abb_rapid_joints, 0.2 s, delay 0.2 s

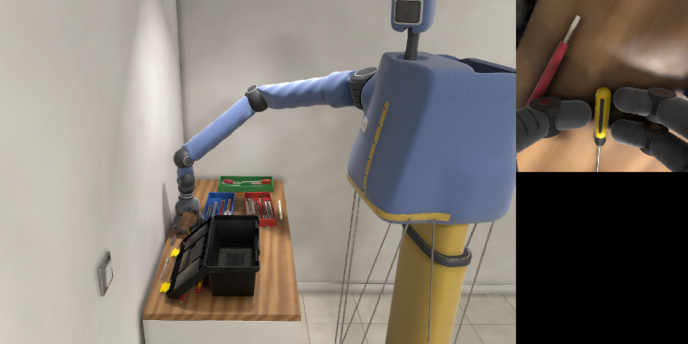R joints 71 53 -103 79 -59 -6 -83, 756 -507 2, 1 0 -100, -94 -33 0, 17, tips 0 -21 158, 15 19 160, -15 19 160. Torso joints 905. Base. Camera 718 1294 1061, -14 -91 -39, -99 15 1
MoveAbsJ [71.0,52.5,-103.4,78.6,-59.5,-6.3,-83.4], vmax, fine, tool0;
g_MoveTo 17.0;
Set_thumb [0.0,-20.6,158.3];
Set_index [15.2,18.8,159.6];
Set_middle [-15.2,19.0,159.5];
Set_torso [904.6];
Set_base [0.0,0.0,0.0];

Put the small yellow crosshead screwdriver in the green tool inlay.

MoveAbsJ [71.0,52.8,-103.3,79.1,-59.4,-6.5,-83.3], vmax, fine, tool0;
g_MoveTo 6.0;
Set_thumb [0.0,-14.7,158.5];
Set_index [15.2,12.7,160.0];
Set_middle [-15.2,12.6,160.0];
